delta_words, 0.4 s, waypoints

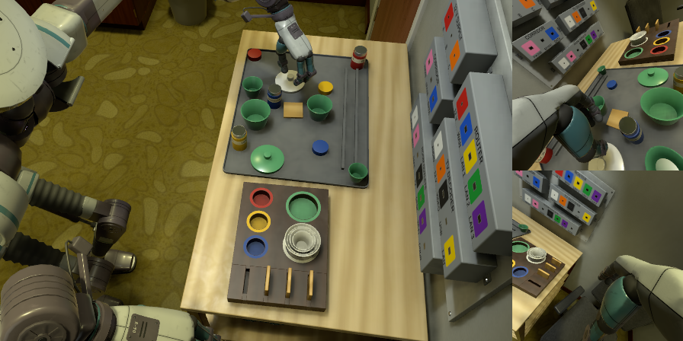R -135 739 146, 0 100 0, 99 0 -12, 119, tips 21 -14 152, 30 130 154, 6 130 155. L 104 960 963, -1 100 0, -71 -1 70, 38, tips 22 -28 153, 34 -87 154, 9 -87 155. Base. Camera 1060, 0 84 54, 100 1 0

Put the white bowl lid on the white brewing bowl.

R right 0 tipaway 0 L down 35 away 49 tipaway 0 close 1t500500500i500499500m500499500 B500500500
